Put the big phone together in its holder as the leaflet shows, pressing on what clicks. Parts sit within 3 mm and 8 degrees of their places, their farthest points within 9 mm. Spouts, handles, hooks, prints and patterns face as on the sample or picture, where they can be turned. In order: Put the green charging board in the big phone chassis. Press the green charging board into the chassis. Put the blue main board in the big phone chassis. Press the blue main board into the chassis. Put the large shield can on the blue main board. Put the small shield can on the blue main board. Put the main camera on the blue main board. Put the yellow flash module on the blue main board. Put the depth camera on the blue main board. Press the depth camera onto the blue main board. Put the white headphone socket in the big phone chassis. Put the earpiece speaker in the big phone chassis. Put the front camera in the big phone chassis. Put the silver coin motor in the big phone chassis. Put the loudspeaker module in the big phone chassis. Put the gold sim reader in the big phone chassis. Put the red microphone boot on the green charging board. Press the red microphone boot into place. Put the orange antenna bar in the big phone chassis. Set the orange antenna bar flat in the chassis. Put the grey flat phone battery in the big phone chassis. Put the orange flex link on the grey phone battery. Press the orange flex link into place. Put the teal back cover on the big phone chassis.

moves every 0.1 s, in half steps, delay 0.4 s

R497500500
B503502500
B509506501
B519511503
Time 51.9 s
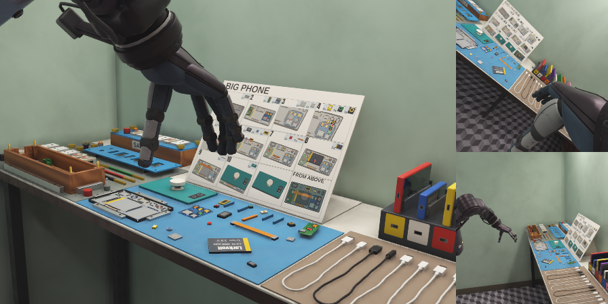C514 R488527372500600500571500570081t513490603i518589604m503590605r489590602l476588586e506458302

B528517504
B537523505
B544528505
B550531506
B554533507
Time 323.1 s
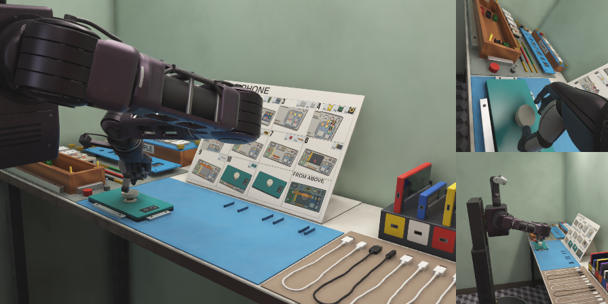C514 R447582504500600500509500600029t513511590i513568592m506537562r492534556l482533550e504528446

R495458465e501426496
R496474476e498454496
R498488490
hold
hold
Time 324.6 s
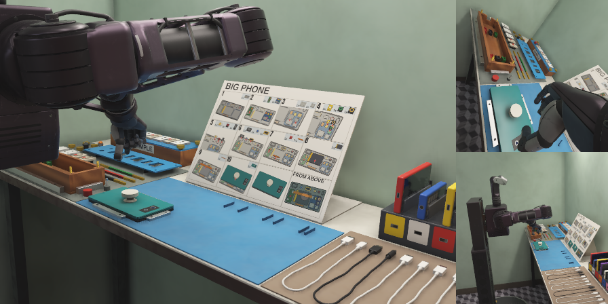C514 R446561493500600500509500600029t513511590i513568592m506537562r492534556l482533550e506497448

hold
hold
hold
hold
hold
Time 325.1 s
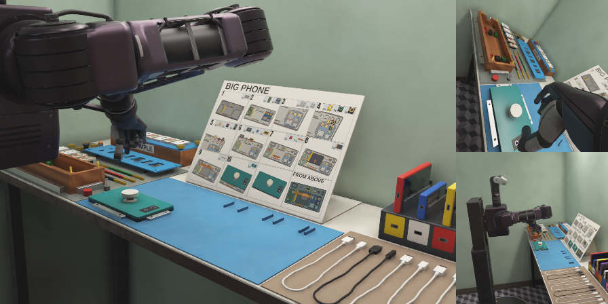C514 R446561493500600500508500600029t513511590i513568592m506537562r492534556l482533550e506497448

done
